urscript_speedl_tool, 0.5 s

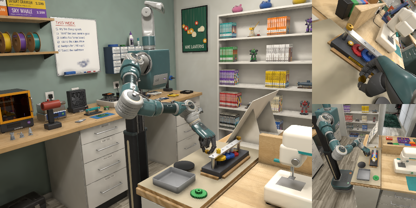R 223 485 1192, -1 100 1, 77 1 -64, 14, tips 15 32 124, 23 61 125, 6 61 125, -10 43 56, -22 42 51. Base. Camera 550, -1 20 98, 100 5 0

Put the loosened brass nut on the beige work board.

speedl(in_tool([0.017, -0.014, 0.054, 0.00, 0.00, 0.03]), a=5)
rq_move(255)
set_thumb([-0.001, -0.017, 0.004])
set_index([0.001, 0.007, 0.002])
set_middle([0.000, 0.012, 0.005])
set_ring([0.000, 0.000, 0.000])
set_little([0.000, 0.000, 0.000])
set_base([0.000, 0.000, 0.000])
